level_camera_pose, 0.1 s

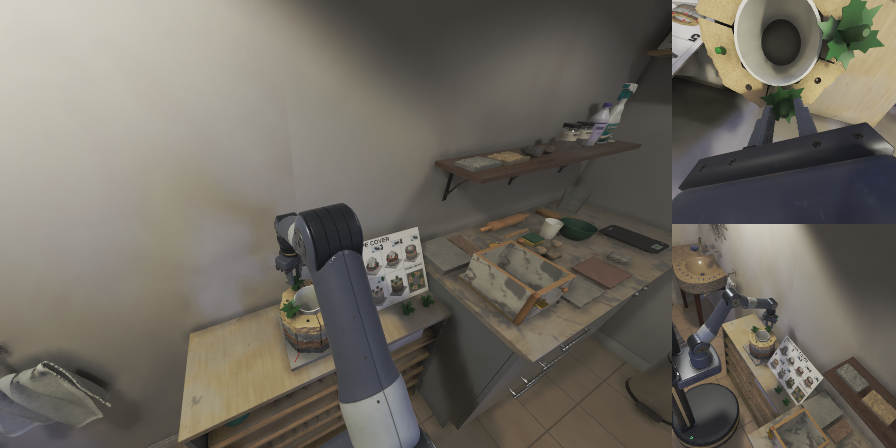R -145 596 570, -1 100 0, -54 0 -84, 30. Base. Camera 829, 0 54 84, 100 0 0
R464649393499600500446500416030 B500500500

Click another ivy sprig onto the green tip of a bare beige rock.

R464645393
